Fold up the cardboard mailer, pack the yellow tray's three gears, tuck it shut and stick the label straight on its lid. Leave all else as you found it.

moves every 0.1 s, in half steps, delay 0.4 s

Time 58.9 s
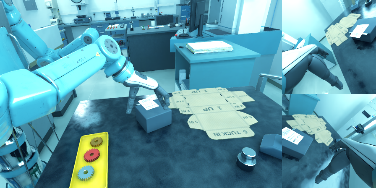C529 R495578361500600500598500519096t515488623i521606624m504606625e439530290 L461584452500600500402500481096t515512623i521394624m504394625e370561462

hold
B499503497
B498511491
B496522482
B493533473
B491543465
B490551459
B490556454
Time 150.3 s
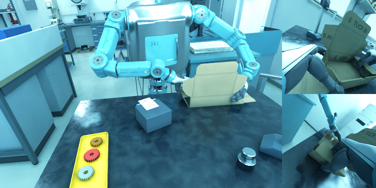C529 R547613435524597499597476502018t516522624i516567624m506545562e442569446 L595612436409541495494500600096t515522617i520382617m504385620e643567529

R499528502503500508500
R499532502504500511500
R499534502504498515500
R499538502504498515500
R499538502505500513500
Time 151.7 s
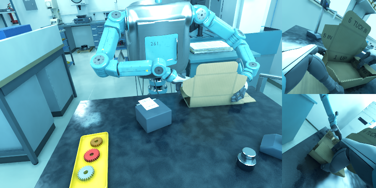C529 R547613435521598498598479502018t516522625i516566623m506545562e443568445 L595612436409541495494500600096t515522617i520382617m504385621e643567529

R503506499502500496500i500495499 Lt501496502
R504510502501500507500t500511498
R505510503499500511500i500496499 Lm500502501
R504512500500500513500
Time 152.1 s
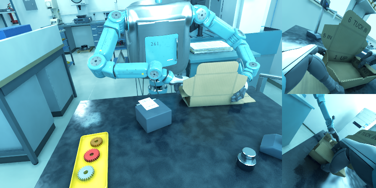C529 R546612436533595500595467502020t516521624i516568624m506545562e438570448 L595612436409541495494500600096t515522617i521382617m504385621e643567529

R504516500501498516500
R502518501500498513500 Lt501497501m500502500
R500522500501500512500t500510499
hold
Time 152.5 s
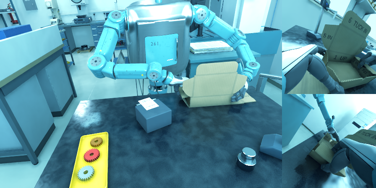C529 R546613435531595500595469501020t515521624i516568624m506545562e439570448 L595612436409541495494500600096t515523617i520382617m504385621e643567529

Rt500511498i500497500
R497522501 Lt501496502m500503501
Lt501495502
Rt500513497i501493499
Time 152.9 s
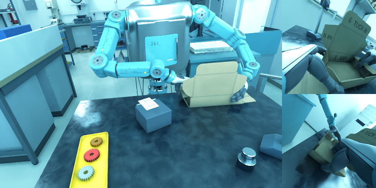C529 R547613435524597500597476502020t516521624i516569624m506545563e442569446 L595612437409541495494500600096t515522617i520382617m504385620e643567529

Rt501522495i502485497m500499502
Rt502530491i503477493m500499501
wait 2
R497524501m500501500
R497526501503500508500
R499528502502500510500
